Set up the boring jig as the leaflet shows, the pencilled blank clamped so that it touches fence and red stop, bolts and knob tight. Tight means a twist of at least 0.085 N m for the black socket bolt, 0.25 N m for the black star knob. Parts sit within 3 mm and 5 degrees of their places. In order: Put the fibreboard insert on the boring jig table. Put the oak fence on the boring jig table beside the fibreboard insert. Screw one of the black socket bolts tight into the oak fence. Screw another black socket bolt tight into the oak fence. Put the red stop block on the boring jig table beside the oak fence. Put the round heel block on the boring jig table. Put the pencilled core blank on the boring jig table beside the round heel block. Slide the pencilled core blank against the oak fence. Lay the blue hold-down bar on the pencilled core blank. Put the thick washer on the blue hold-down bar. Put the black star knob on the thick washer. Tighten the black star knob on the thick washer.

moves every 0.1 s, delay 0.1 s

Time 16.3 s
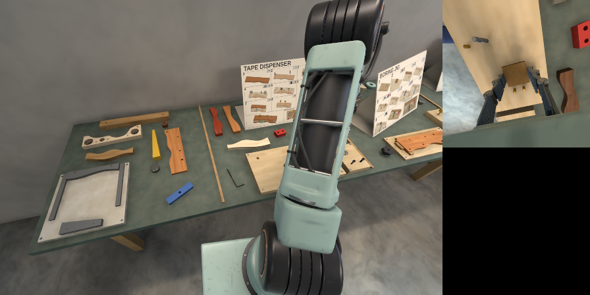C551 R594656368500600500477500597060e546525327

hold
hold
hold
R500497500
R500492500
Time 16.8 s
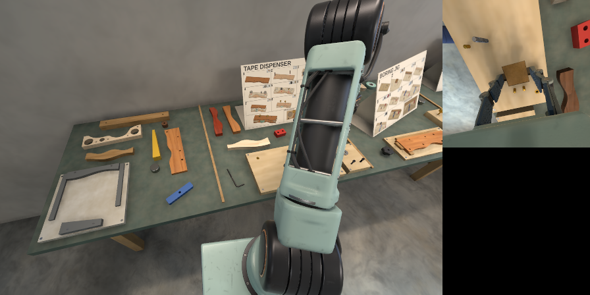C551 R594656368500600500477500597070e545525327

R499483500
R496473501
R486468506500501500484
R471470512
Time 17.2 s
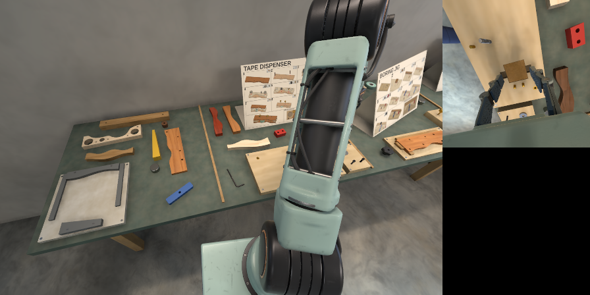C551 R593647368500600500477500597070e541520323

R460477516501501500500
R454487518501501500500
R451495520501502500500
R451499520
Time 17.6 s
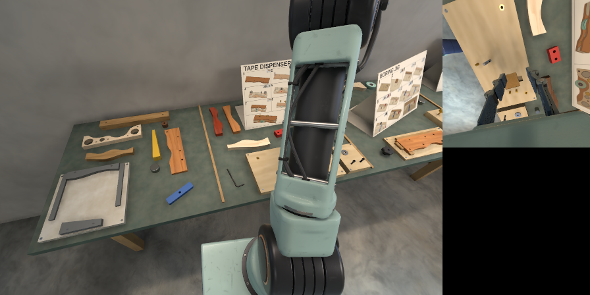C551 R575639376500600502479498598054e530516319

R451500520501501500500
R452500520502501501500
R451500520502502501500
R451500520
